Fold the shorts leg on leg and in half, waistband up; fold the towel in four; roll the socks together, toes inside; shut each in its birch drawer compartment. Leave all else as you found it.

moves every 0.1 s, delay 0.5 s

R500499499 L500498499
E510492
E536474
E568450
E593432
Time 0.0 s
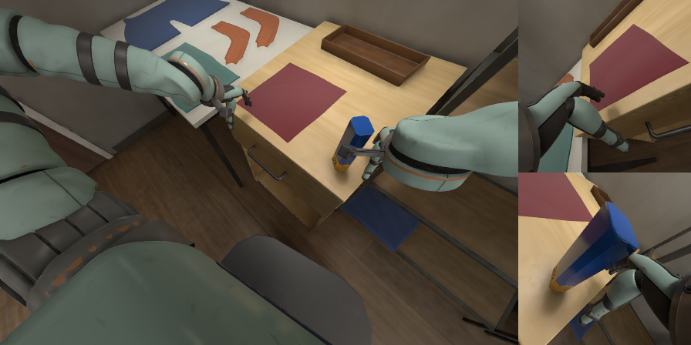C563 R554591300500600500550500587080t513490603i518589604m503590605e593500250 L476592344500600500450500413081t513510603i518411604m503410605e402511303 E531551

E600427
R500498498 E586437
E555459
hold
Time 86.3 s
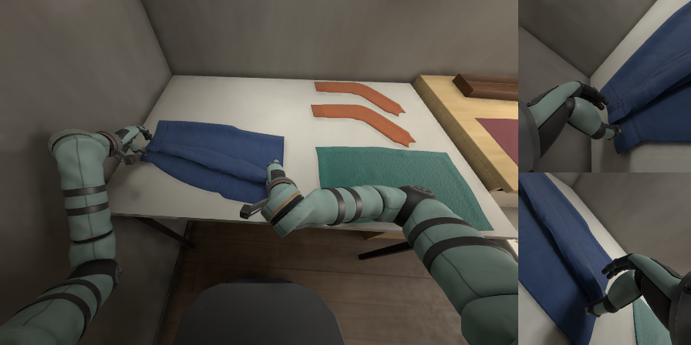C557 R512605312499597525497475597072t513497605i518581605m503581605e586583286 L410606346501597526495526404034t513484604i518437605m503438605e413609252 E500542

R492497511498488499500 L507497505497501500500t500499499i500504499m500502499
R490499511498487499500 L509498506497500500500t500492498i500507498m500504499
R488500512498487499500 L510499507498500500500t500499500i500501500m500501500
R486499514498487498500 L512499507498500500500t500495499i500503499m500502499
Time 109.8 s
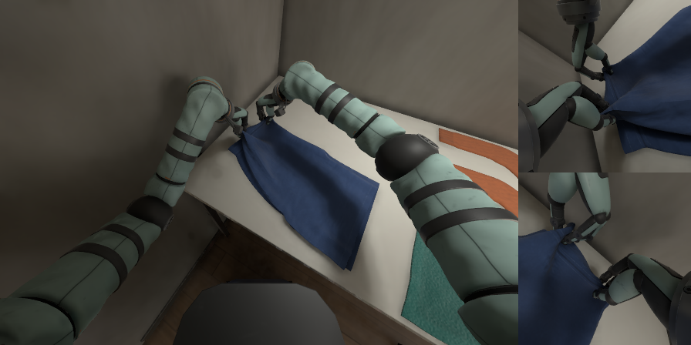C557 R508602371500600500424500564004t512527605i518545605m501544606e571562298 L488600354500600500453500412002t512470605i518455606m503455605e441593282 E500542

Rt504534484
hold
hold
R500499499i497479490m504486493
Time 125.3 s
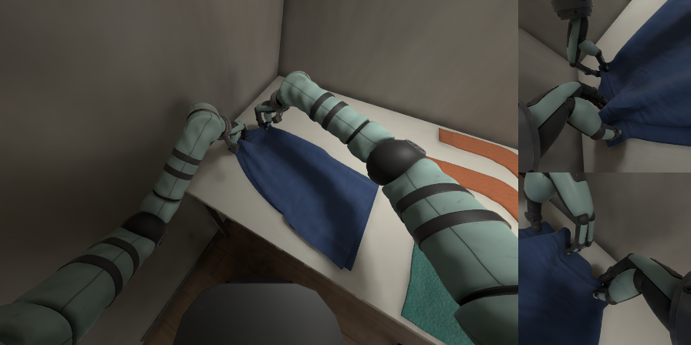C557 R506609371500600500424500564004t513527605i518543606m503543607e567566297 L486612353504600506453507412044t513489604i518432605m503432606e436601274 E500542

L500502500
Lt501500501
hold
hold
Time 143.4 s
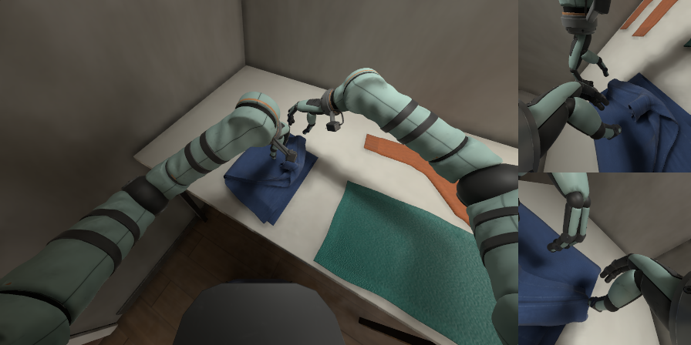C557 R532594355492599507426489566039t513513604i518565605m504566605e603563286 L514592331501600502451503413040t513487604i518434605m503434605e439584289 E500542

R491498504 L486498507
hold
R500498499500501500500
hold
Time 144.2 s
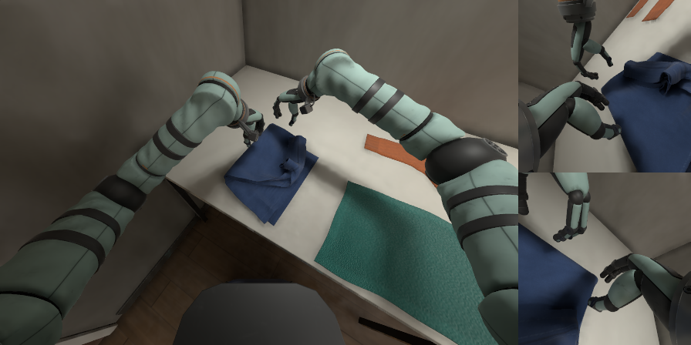C557 R523592361500600500429500571039t513513604i518565605m504566605e591559293 L499591339500600500450500413040t513487604i518434605m503434605e429582288 E500542

R497508496500496500500t500511500i500489500m500488500 L510507496t500496500i500505500m500504500
R497508496500496500500t500502500i500499500m500499500 L509508496t500498500i500501500m500501500
R498508496500496500500t501511497i500494498m500497499 L509509496t501489498i500507499m500504499
R498509497500496500500t500502500i500497500m500497500 L509510496t500501500i500501500m500501500
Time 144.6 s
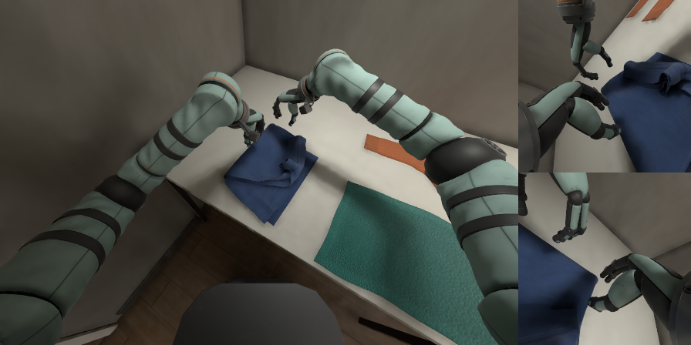C557 R523593361500600500428500570038t513514604i518565605m504565605e591561293 L500592339500600500450500413038t513486604i517436605m503436605e430583288 E500542

R498510497500496500500t500502500 L509511495t500492498i500506499m500504499
R499510497500496500500t500500501 L509511495500500501500t499503501i500498501m500499501
R499510498500496500500t501509498i500495499m500497499 L509510496
R500510498500497500500t500500501i500499500m500499500 L508510496
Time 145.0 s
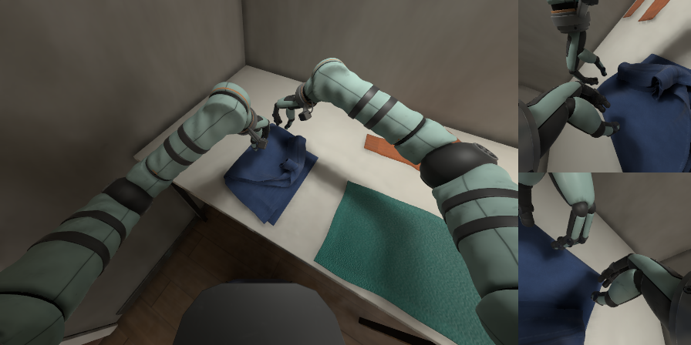C557 R521598360500600500425500566019t513523604i518555605m504555605e590563293 L504596338500600500450500413029t513482604i517440605m504440605e433585287 E500542

R500509498501498500500t500504499i500497499m500498499 L506510497
R501508498t499496501i500502501m500501501 L506510496
R502508498500499500500 L505510496
R502508498500498500500 L504510497
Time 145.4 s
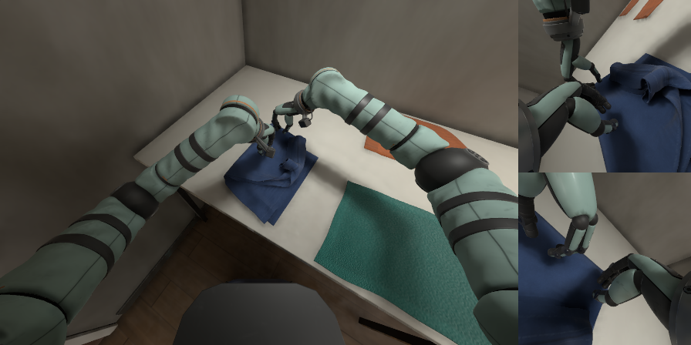C557 R521603359500600500421500561011t513527604i518551605m504551605e589566292 L508602336499600500450499413022t513477604i517444605m504442605e436587286 E500542

R501507498 L504508498
R501503498 L502504498
hold
hold
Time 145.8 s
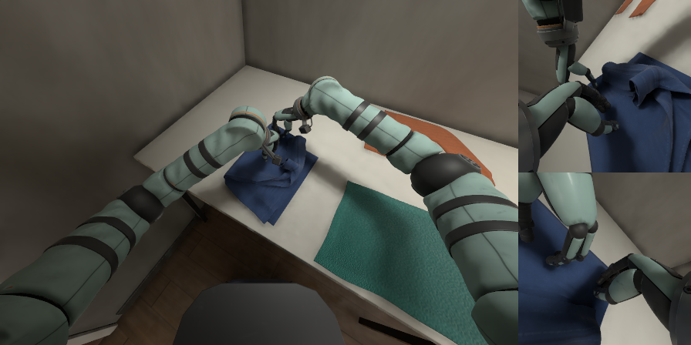C557 R521608359500600500419500559007t513530604i518550605m504550605e589569291 L511607335499600500450499413026t512480604i517442606m504441606e437590285 E500542

hold
hold
hold
R500499499
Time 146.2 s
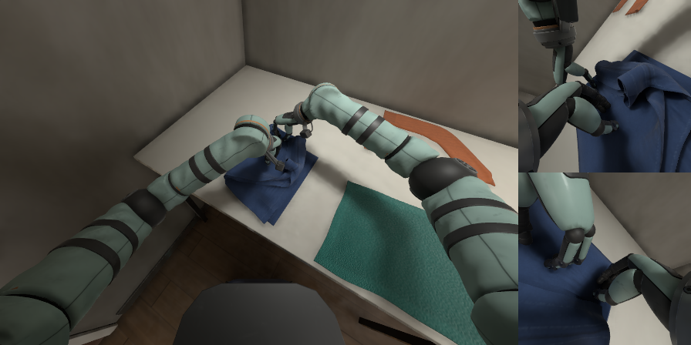C557 R522610358500600500418499557010t513528604i518551605m504551606e589570290 L513610334499600500450499413026t512480604i517442606m504441606e438591284 E500542

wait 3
R503498497 L502499497
R506498495 L505499495
R507498494m500500499 L506498494
R507498495 L506498493
R508499495 L506499493
R508499494 L507499494
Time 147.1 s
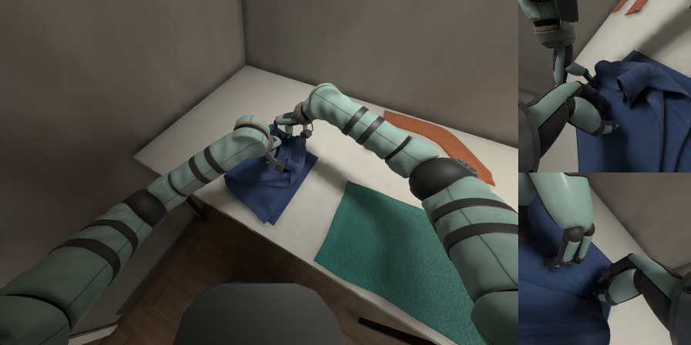C557 R523611358500600500418500557010t513528604i518551605m504551606e590570290 L513610334499600500450499413026t512480604i517442606m504441606e438591284 E500542

R508498494m500500501 L508498493
R508498494 L508498492
R509498493 L507499492
R509498493 L507499492500500499500
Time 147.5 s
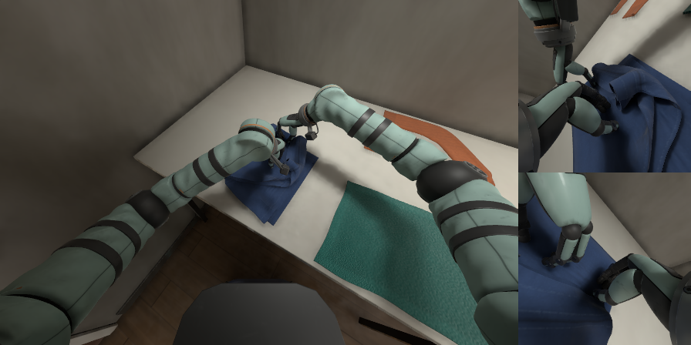C557 R526611356500600501418499557010t513528604i518551605m504551605e594570288 L516610332499600500450499413026t512480604i517442606m504441606e440592284 E500542

R509499494499500499500 L508498492
R508499494 L508498493
R509498494 L507499493
R508498494 L507499493
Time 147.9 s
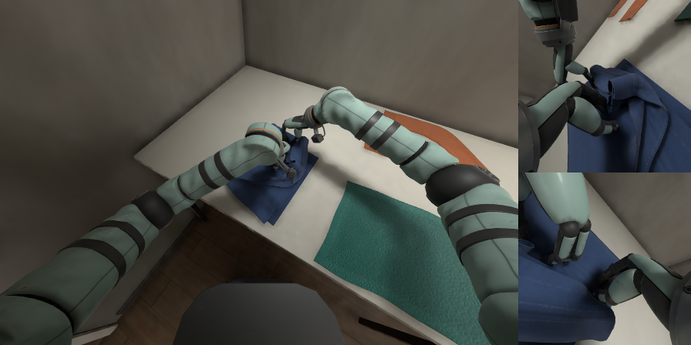C557 R530610354500600501418499557010t513528604i518551605m504551606e598570286 L519610329499600500450499413026t512480604i517442606m504441606e443592283 E500542

R507498494 L507498493e504498502
R507498495 L506498494e501495504
R506498495 L505498494e500494505
R506498495 L504499494e500494504
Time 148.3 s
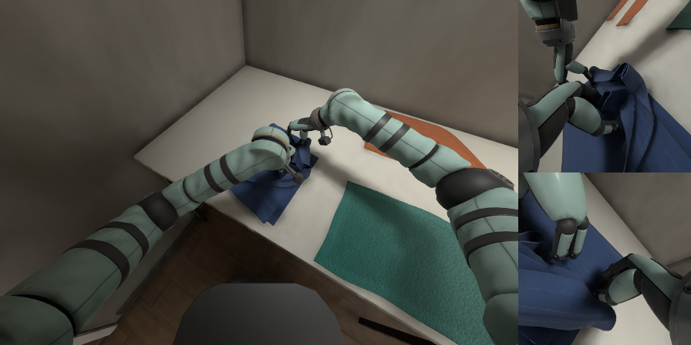C557 R534611352500600500418500557010t513528604i518551605m504551606e601570284 L523611326500600500450500413026t512480604i517442606m504441606e446593283 E500542

Le500496503
L500498498
R499499499
hold
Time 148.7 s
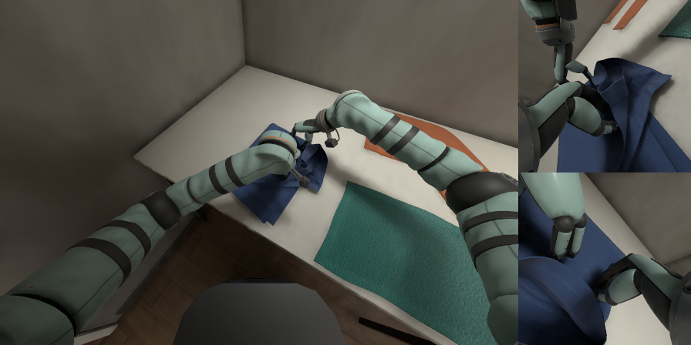C557 R537610350500600500418500557010t513528604i518551605m504551606e604570282 L526610324500600500450500413026t512480604i517442606m504441606e447591284 E500542

hold
hold
hold
hold
hold
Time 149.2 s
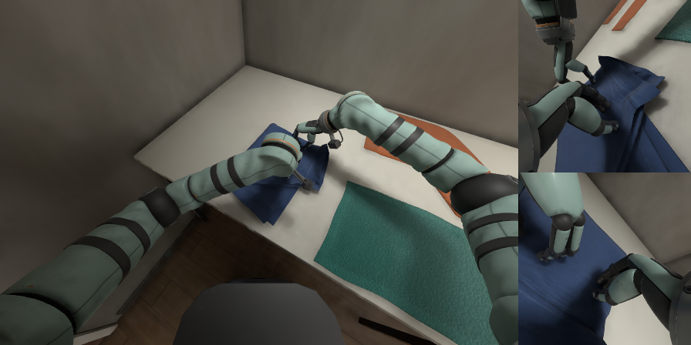C557 R539611349500600500418501557010t513528604i518551605m504551606e605570281 L527610323500600500450500413026t512480604i517442606m504441606e447590285 E500542

hold
R503498497 L503498497e501497502
R507498495 L506498495e503494504
R508498494 L507499495e503493505
R508499494 L507499495e503493505
R509499494 L507498495e505495503
R509498494 L508498494e507498501
R509498494 L508498494501500500500
R510499494 L508498494
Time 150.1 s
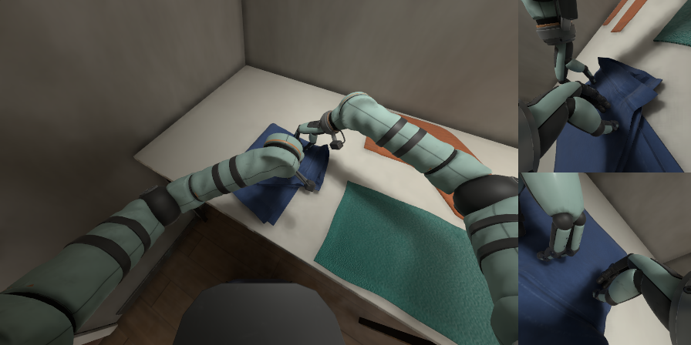C557 R541610348500600500418500557010t513528604i518551605m504551606e608569280 L529611322500600500450500413026t512480604i517442606m504441606e448589286 E500542

R511499493 L509498493
R511499493 L510498493
R511499493 L510498494i500499499
R510499492501500500500 L509498494
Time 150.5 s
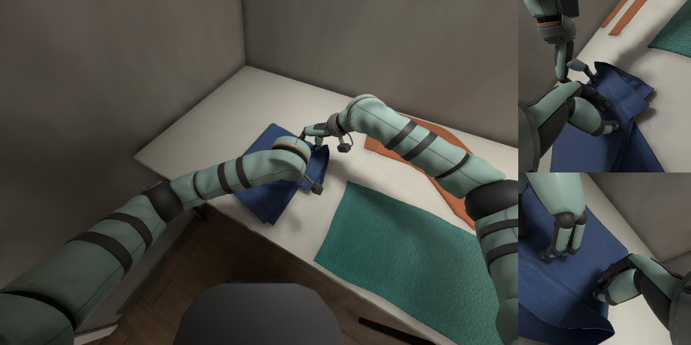C557 R545611346500600500418500557010t513528604i518551605m504551606e611569277 L532610320500600500450500413026t512480604i517442606m504441606e450587287 E500542

R511498493 L509498494i501499499
R511499493 L509498494
R511499493 L508497495
R510499493 L509496495i500500501
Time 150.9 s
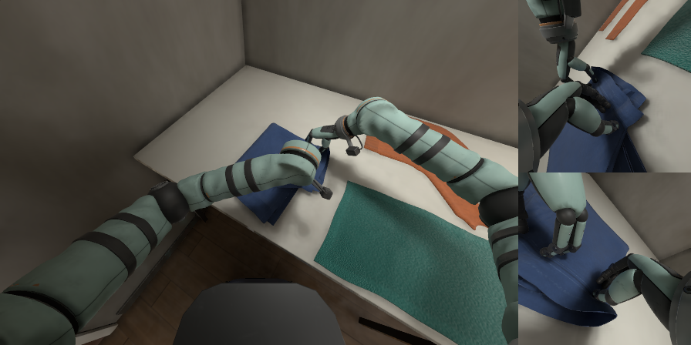C557 R550611343500600500418500557010t513528604i518551605m504551606e615568273 L537610318500600500450500413026t512480604i517442606m504441606e455587286 E500542

R509498493 L509496496
R509499493 L508496496
R509499494 L507495496
R508499495 L507495497
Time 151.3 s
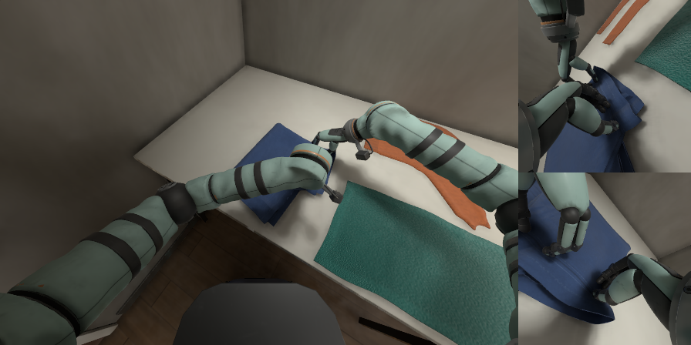C557 R555611340500600501418500557010t513528604i518551605m504551606e619567269 L541610315500600500450500413026t512480605i518441605m504441606e459587286 E500542

R508499494 L507495497
R507499495t500499501 L507495498
R504499496 L504496498
hold
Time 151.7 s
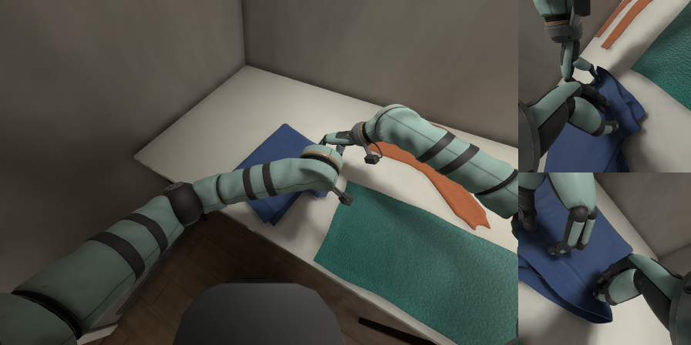C557 R559611338500600501418500557010t513528604i518551605m504551606e622566266 L545609314500600500450500413026t512480605i518441606m504441606e462586285 E500542

R499498499
hold
hold
hold
